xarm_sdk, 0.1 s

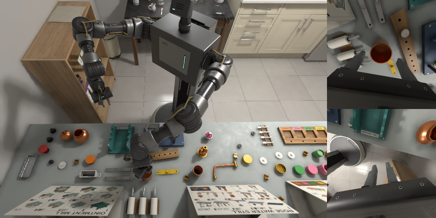R 540 -200 202, 0 0 -100, 92 -38 0, 25. L 671 240 127, 0 0 -100, -99 -15 0, 89. Base. Camera 790 456 1090, -43 -34 -84, -63 77 1
right.set_servo_cartesian([540.3, -200.2, 201.9, -179.9, 0.2, 67.5])
right.set_gripper_position(191)
left.set_servo_cartesian([671.3, 240.0, 127.3, -179.8, -0.2, -81.6])
left.set_gripper_position(688)
base.move(0.0, 0.0, 0.0)

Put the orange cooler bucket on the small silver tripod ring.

right.set_servo_cartesian([539.9, -200.3, 202.1, -180.0, 0.2, 67.5])
left.set_servo_cartesian([672.2, 240.7, 118.1, -179.8, -0.2, -81.6])
